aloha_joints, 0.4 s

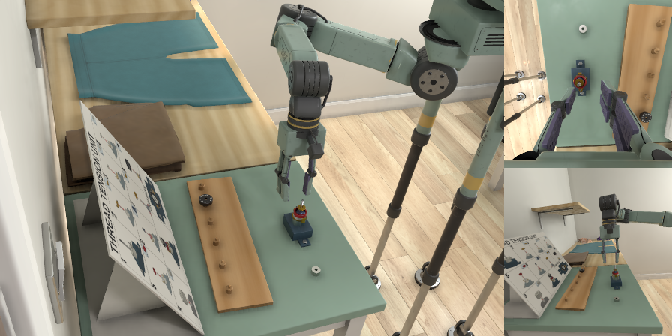R joints 28 98 -78 110 -78 90 -12, 633 247 120, 1 16 -99, 100 9 2, 42. Torso joints 608. Camera 969 1082 885, -21 -75 -63, -98 20 9
[0.497, 1.705, -1.359, 1.921, -1.360, 1.565, -0.207, 0.35, 0.608]

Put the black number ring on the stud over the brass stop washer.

[0.673, 1.525, -1.303, 1.839, -1.401, 1.427, -0.403, 0.35, 0.608]
